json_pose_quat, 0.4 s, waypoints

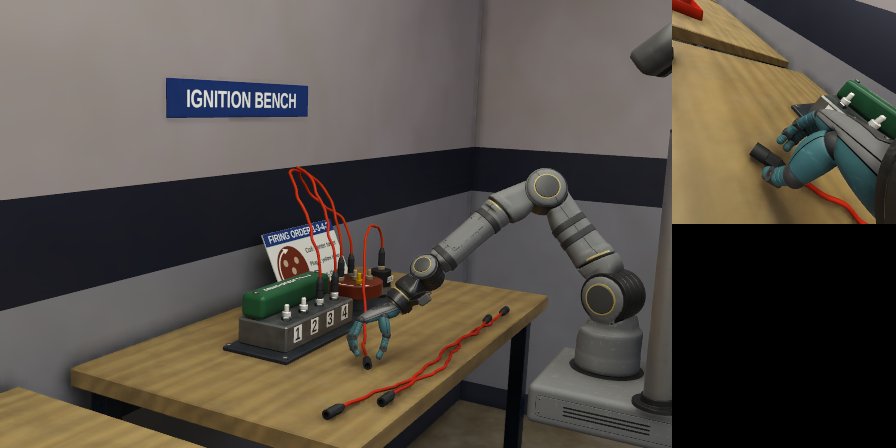R 500 256 28, -5 32 -94, 86 49 12, 33, tips 13 16 104, 18 62 105, 4 61 105. Base. Camera -188 1631 556, 48 -86 -16, -87 -50 3
{"arm": {"position": [0.500, 0.256, 0.028], "rotation": [0.105, -0.487, -0.857, -0.129], "gripper": 0.033, "thumb": [0.013, 0.016, 0.104], "index": [0.018, 0.062, 0.105], "middle": [0.004, 0.061, 0.105]}, "base": [0.000, 0.000, 0.000]}

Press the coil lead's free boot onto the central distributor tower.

{"arm": {"position": [0.500, 0.258, 0.014], "rotation": [0.103, -0.491, -0.855, -0.130], "gripper": 0.021, "thumb": [0.013, 0.022, 0.104], "index": [0.018, 0.054, 0.105], "middle": [0.004, 0.055, 0.105]}}
